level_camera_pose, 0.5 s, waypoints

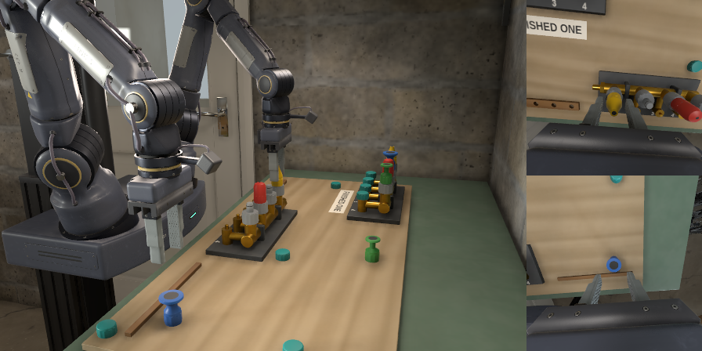R -157 301 661, 0 100 0, -32 0 -95, 46. L 27 314 1114, 0 100 0, -32 0 -95, 40. Base. Camera 447, -1 27 96, 100 3 0
R461575415500600500468500405046 L507578529500600500468500405040 B500500500

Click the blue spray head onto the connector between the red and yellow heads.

R461576415 L514564538
